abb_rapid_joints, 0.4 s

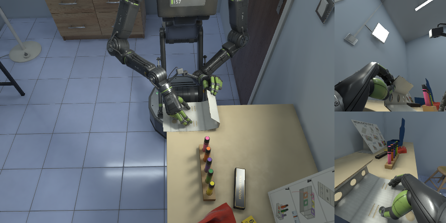R joints 25 26 -46 96 26 -42 60, 512 -21 16, 7 60 -79, 100 -2 7, 68, tips 20 10 125, 24 91 126, 8 94 125, -10 40 65, -21 39 59. L joints 7 14 -60 77 69 89 -30, 439 95 69, 100 -1 0, 0 -48 -88, 0, tips 17 -41 123, 23 -55 125, 6 -51 123, -10 -43 55, -22 -42 50. Torso joints 424. Base. Camera 1172 -109 967, -58 0 -81, 3 100 -3
T_ROB_R: MoveAbsJ [25.0,25.7,-46.1,95.9,25.6,-42.2,60.4], vmax, fine, tool0;
T_ROB_R: g_MoveTo 67.7;
T_ROB_R: Set_thumb [19.9,9.6,124.6];
T_ROB_R: Set_index [23.7,90.7,125.7];
T_ROB_R: Set_middle [8.1,94.0,125.0];
T_ROB_R: Set_ring [-9.6,40.5,65.0];
T_ROB_R: Set_little [-20.9,38.8,58.6];
T_ROB_L: MoveAbsJ [7.1,13.8,-60.3,76.8,68.7,88.7,-29.7], vmax, fine, tool0;
T_ROB_L: g_MoveTo 0.0;
T_ROB_L: Set_thumb [16.8,-41.2,122.7];
T_ROB_L: Set_index [23.1,-54.7,124.9];
T_ROB_L: Set_middle [6.2,-50.8,123.3];
T_ROB_L: Set_ring [-10.0,-43.2,55.5];
T_ROB_L: Set_little [-21.8,-41.8,50.4];
Set_torso [423.9];
Set_base [0.0,0.0,0.0];

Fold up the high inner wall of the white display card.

T_ROB_R: MoveAbsJ [24.4,25.3,-46.5,95.0,25.1,-42.2,60.4], vmax, fine, tool0;
T_ROB_R: g_MoveTo 73.1;
T_ROB_R: Set_thumb [14.9,2.7,124.0];
T_ROB_R: Set_index [23.6,90.2,125.7];
T_ROB_R: Set_middle [6.0,90.9,125.7];
T_ROB_R: Set_ring [-9.7,40.6,64.8];
T_ROB_R: Set_little [-20.6,38.8,58.6];
T_ROB_L: MoveAbsJ [8.5,18.7,-62.8,77.6,58.5,80.1,-49.8], vmax, fine, tool0;
T_ROB_L: g_MoveTo 0.5;
T_ROB_L: Set_thumb [14.5,-60.2,114.8];
T_ROB_L: Set_index [20.5,-41.1,119.1];
T_ROB_L: Set_middle [5.5,-45.7,121.3];
T_ROB_L: Set_ring [-10.1,-43.5,55.3];
T_ROB_L: Set_little [-21.4,-41.8,50.4];
Set_base [0.0,-0.1,0.0];
